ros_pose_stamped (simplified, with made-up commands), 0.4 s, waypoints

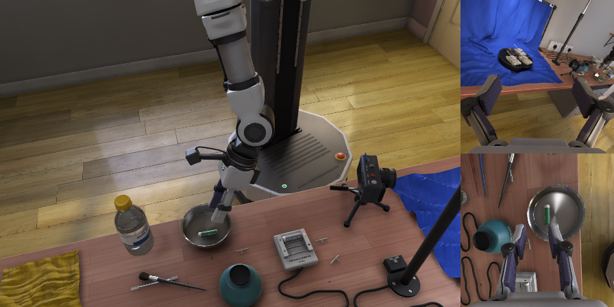R 480 -603 811, 1 -45 -89, -92 34 -18, 32. L 474 337 967, 71 -70 -7, -65 -68 33, 96. Camera 908 -795 1473, -61 33 -72, 52 86 -4
right_pose: {position: {x: 0.4800, y: -0.6034, z: 0.8113}, orientation: {x: 0.539, y: -0.810, z: 0.196, w: 0.125}}
right_gripper: {position: 0.0321}
left_pose: {position: {x: 0.4737, y: 0.3375, z: 0.9670}, orientation: {x: 0.714, y: -0.161, z: 0.577, w: 0.363}}
left_gripper: {position: 0.0960}

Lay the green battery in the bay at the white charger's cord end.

right_pose: {position: {x: 0.4631, y: -0.6274, z: 0.7766}, orientation: {x: 0.530, y: -0.811, z: 0.206, w: 0.137}}
right_gripper: {position: 0.0352}
left_pose: {position: {x: 0.4749, y: 0.3378, z: 0.9661}, orientation: {x: 0.714, y: -0.161, z: 0.577, w: 0.363}}
